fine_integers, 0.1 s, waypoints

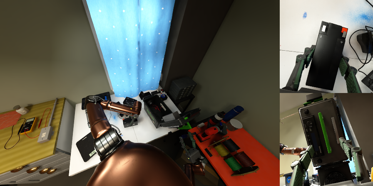R 497 3 227, 20 77 60, 97 -25 0, 80. L 283 470 68, -27 15 -95, 46 89 1, 64. Camera 61 61 1010, 44 51 -74, 75 -66 0
49747,334,22652,-8351,-6464,-16794,7960,28346,46979,6823,-6688,-27581,-1151,6369

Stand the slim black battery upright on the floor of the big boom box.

49783,362,22650,-8402,-6435,-16817,8037,28300,46788,7787,-6511,-27538,-1040,5402
